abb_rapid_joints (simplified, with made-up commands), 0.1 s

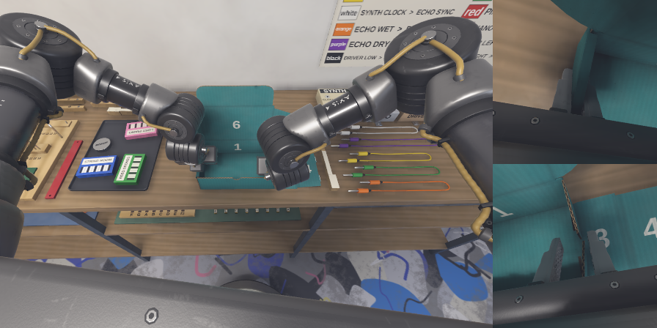R joints 95 -3 -121 113 -71 -44 21, 514 -26 56, 62 9 -78, 13 -99 0, 34. L joints 93 22 -122 116 -65 -38 9, 520 196 23, 46 6 -89, 13 -99 0, 9. Torso joints 734. Base. Head 7 55. Camera 122 8 599, 57 7 -82, 12 -99 0
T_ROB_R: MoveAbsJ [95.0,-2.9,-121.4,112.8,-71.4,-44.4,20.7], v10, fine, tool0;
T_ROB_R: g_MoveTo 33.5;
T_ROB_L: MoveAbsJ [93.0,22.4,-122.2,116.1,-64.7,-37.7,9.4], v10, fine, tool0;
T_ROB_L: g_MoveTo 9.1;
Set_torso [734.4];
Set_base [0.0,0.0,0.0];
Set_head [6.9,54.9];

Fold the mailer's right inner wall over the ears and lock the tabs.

T_ROB_R: MoveAbsJ [98.7,8.1,-117.6,120.6,-63.4,-40.1,13.5], v500, fine, tool0;
T_ROB_L: MoveAbsJ [92.8,21.8,-122.3,115.7,-65.0,-38.3,9.8], v30, fine, tool0;
T_ROB_L: g_MoveTo 0.0;
